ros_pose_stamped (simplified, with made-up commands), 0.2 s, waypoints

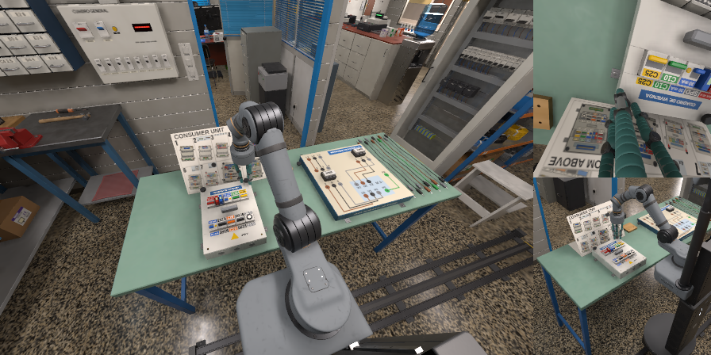R 615 56 76, 0 -2 -100, -82 58 -1, 35. Base. Camera 16 145 737, 65 -21 -73, -30 -95 0
pose: {position: {x: 0.6150, y: 0.0565, z: 0.0759}, orientation: {x: 0.461, y: -0.888, z: 0.006, w: 0.006}}
gripper: {position: 0.0353}
base: {forward: 0.0000, left: 0.0000, turn_left: 0.000}

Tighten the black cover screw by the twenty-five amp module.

pose: {position: {x: 0.6151, y: 0.0566, z: 0.0761}, orientation: {x: 0.665, y: -0.747, z: 0.005, w: 0.007}}
